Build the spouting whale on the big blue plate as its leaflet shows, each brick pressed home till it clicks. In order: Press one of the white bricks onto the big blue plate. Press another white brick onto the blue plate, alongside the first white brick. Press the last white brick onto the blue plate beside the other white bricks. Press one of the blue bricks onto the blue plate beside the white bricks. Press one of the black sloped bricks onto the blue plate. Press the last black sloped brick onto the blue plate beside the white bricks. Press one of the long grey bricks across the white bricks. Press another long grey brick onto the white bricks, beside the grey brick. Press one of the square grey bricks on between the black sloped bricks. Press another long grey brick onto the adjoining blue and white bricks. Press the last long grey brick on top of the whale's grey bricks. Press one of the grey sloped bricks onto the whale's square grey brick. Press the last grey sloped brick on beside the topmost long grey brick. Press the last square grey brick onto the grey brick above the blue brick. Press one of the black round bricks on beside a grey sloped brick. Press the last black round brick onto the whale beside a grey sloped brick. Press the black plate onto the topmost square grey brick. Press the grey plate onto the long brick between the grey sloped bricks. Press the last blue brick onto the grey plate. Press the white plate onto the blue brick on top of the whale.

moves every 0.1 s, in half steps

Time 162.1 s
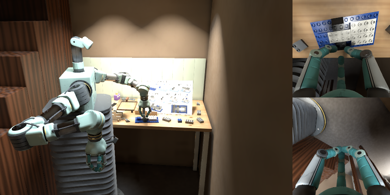C521 R444666460500600500499500400000t500494646i505506647m492505647e375617447 L494694658501600509592496539022t500517647i518490647m483490646e449629707

L497500508494500501500t500494500i495502500m504503500
L499500507493500499500t500494500i495502500m504503500
L499500507493500499500t500494500i495503500m504503500
L498500510493500499500t500494500i495503500m504502500
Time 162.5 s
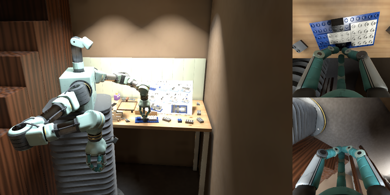C521 R444666460500600500498500400000t500494646i505506647m492505647e375617447 L494694659501600505592497539009t500509647i512493647m487493647e447630708

L498500510494500501500t500494500i495503500m504502500
L498500510494500501500i495503500m504502500
L497500508494500501500i495503500m504503500
L497500508494500501500i495503499m505503500
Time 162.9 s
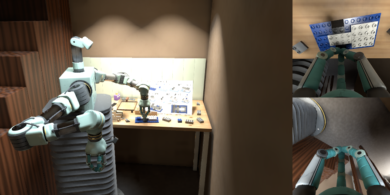C521 R444666460500600500498500400000t500494646i505506647m492505647e375617447 L494695660500600501592499539001t500506648i508495648m491495647e445630709

L498506505m505503500
L497512504t500496498i495503497m504502498
L496518502t500495497i494504497m504502497
L498520501
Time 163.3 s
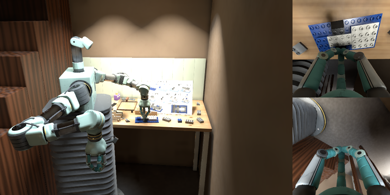C521 R444666460500600500499500400000t500494646i505506647m492505647e375617447 L494696661500600500592500539000t500505647i507495648m492495647e444631710

L496526502t500485491i481512487m518510488
L498528501t500476483i470518474m529517475
L496528502t500471478i465521466m534520467
L494530501m533520468
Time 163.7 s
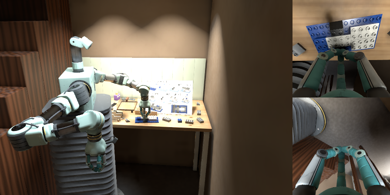C521 R444666460500600500499500400000t500494646i505506647m492505647e376617447 L494697661501600500592499540000t500503645i504495646m494495646e444632710

Lt500473480i467522467
L491526500
L491516500
L491502500
L491486500
L493470499
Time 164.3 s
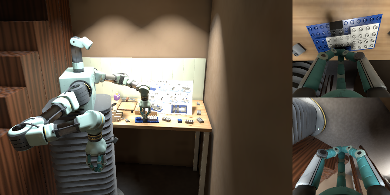C521 R444666460500600500498500400000t500494646i505506647m492505647e376617447 L494697661500600500592500539000t500503646i504495646m494496646e444631710

L494468501
L496474500
hold
hold
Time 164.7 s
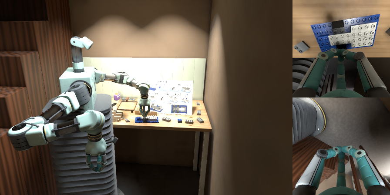C521 R444666460500600500498500400000t500494646i505506647m492505647e375617447 L493693661500600500592500539000t500503646i504495646m494496646e444629710

hold
hold
R472498490 Lt500475482i469520471m530518472
R444500475500502500500t500502498 Lt500481487i475516479m524514480
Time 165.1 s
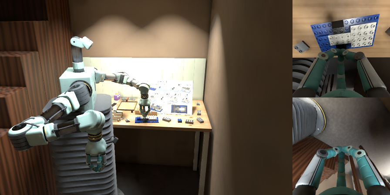C521 R444666460500600500499500400000t500494646i505506647m492505647e375617447 L494693661500600500592500539000t500503646i504495646m494496646e444629710

R411510454500516500500e404506545 Lt500488492i483512487m517510488
R392522439500534500500e394514560 Lt500494496i490507494m509505494
R376524436500554500500t500503499e385520573 Lt500499498i497502498m502501498
R370520441500564500500e390516580 Lm502500498
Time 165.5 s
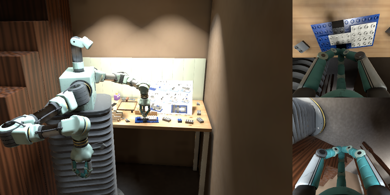C521 R431668453500600501488501401000t500494646i505506647m492505647e358618456 L494693661500600500592500539000t500505646i505495647m493496646e444629710

R396508460498554501500e416506564
R429498476498536501500e450500542
R460492487498518501500e473482521
R472490490498512501500e479452511 Lm504501499
